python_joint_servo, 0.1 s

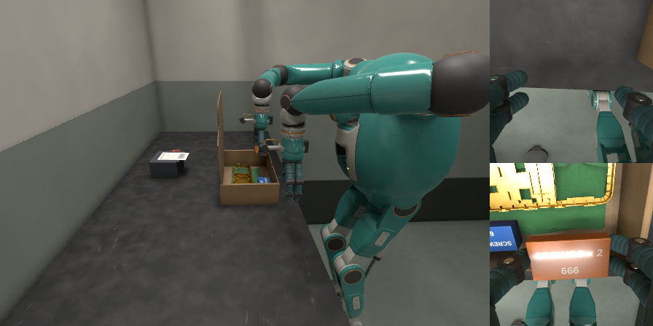R joints 87 41 -73 99 -95 87 -15, 441 -56 120, 1 0 -100, 2 -100 0, 69, tips 0 -45 146, 12 41 146, -12 41 146. L joints 86 83 -80 120 -85 77 -34, 387 287 144, -1 0 -100, 2 -100 0, 83, tips 0 51 145, 12 -49 147, -12 -50 146. Torso joints 481. Base. Camera 522 895 495, -2 -91 -42, -100 2 1
right.servo_j([1.526, 0.711, -1.277, 1.728, -1.651, 1.521, -0.267])
right.gripper.move(0.069)
right.move_thumb(0.000, -0.045, 0.146)
right.move_index(0.012, 0.041, 0.146)
right.move_middle(-0.012, 0.041, 0.146)
left.servo_j([1.495, 1.450, -1.401, 2.093, -1.486, 1.345, -0.594])
left.gripper.move(0.083)
left.move_thumb(0.000, 0.051, 0.145)
left.move_index(0.012, -0.049, 0.147)
left.move_middle(-0.012, -0.050, 0.146)
torso.move(0.481)
base.move(0.000, 0.000, 0.000)

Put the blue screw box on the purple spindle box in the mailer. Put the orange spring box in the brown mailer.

right.servo_j([1.470, 0.682, -1.317, 1.700, -1.716, 1.466, -0.275])
right.gripper.move(0.054)
right.move_thumb(0.000, -0.034, 0.145)
right.move_index(0.012, 0.031, 0.145)
right.move_middle(-0.012, 0.032, 0.146)
left.servo_j([1.496, 1.449, -1.401, 2.092, -1.486, 1.346, -0.593])
left.gripper.move(0.084)
